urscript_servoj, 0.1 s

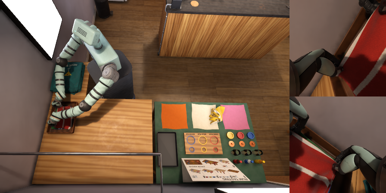R joints 73 4 -82 50 59 -79 137, 574 52 52, 9 23 -97, 83 -55 -5, 0, tips 13 36 102, 17 49 104, 4 49 104. L joints 69 30 -79 43 81 -38 8, 664 190 50, 9 23 -97, -83 55 5, 1, tips 14 -36 103, 17 -48 105, 3 -49 104. Torso joints 316. Base. Camera 202 841 1495, -24 -28 -93, -83 56 4
servoj([1.2698, 0.0755, -1.4342, 0.8775, 1.0217, -1.3821, 2.3927]) # right
rq_move(254) # right
set_thumb([0.013, 0.036, 0.102]) # right
set_index([0.017, 0.049, 0.104]) # right
set_middle([0.004, 0.049, 0.104]) # right
servoj([1.1956, 0.5224, -1.3750, 0.7577, 1.4094, -0.6674, 0.1338]) # left
rq_move(253) # left
set_thumb([0.014, -0.036, 0.103]) # left
set_index([0.017, -0.048, 0.105]) # left
set_middle([0.003, -0.049, 0.104]) # left
set_torso([0.316])
set_base([0.000, 0.000, 0.0000])

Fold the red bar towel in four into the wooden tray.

servoj([1.2683, 0.0760, -1.4350, 0.8746, 1.0194, -1.3775, 2.3903]) # right
rq_move(255) # right
set_thumb([0.014, 0.044, 0.099]) # right
set_index([0.017, 0.041, 0.102]) # right
set_middle([0.004, 0.046, 0.103]) # right
servoj([1.1960, 0.5143, -1.3714, 0.7419, 1.4167, -0.6662, 0.1195]) # left
rq_move(255) # left
set_thumb([0.015, -0.046, 0.098]) # left
set_index([0.017, -0.039, 0.102]) # left
set_middle([0.003, -0.048, 0.103]) # left
set_base([0.000, 0.000, -0.0004])
